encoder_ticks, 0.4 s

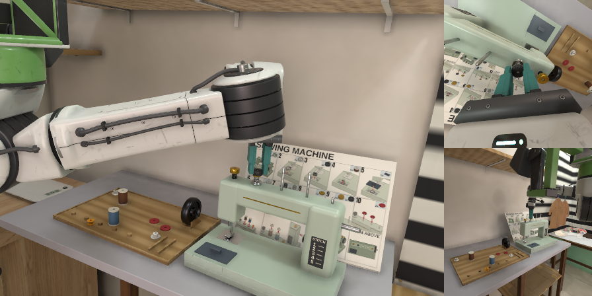R joints 58 103 -87 101 104 -91 1, 862 -134 255, 0 0 -100, -68 74 0, 24. Torso joints 417. Base. Camera 126 -556 540, 78 57 -27, 60 -79 6
2708,3223,1064,3195,3228,1014,2057,24,417,0,0,2048

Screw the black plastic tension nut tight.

2706,3271,1019,3192,3267,1064,2618,16,417,0,0,2048
